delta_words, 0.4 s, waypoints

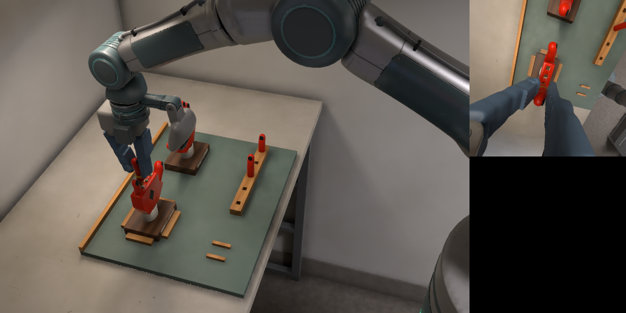R -202 725 787, 3 100 0, 95 -3 -32, 15. Camera 902, -2 66 75, 100 3 0

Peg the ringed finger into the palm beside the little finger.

R down 15 near 1 tipright 1 close 15
